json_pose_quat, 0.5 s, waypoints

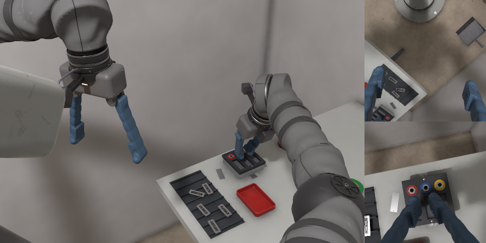R 743 20 64, 23 31 -92, 83 -56 1, 13. L 386 155 293, 0 0 -100, -6 100 0, 124. Camera -6 -247 718, 70 43 -58, 49 -87 -5
{"right": {"position": [0.743, 0.020, 0.064], "rotation": [0.087, -0.866, -0.460, -0.177], "gripper": 0.013}, "left": {"position": [0.386, 0.155, 0.293], "rotation": [0.000, 0.032, -0.999, 0.001], "gripper": 0.124}}

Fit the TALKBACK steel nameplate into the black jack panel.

{"right": {"position": [0.681, 0.052, 0.054], "rotation": [0.133, -0.881, -0.385, -0.239], "gripper": 0.009}}
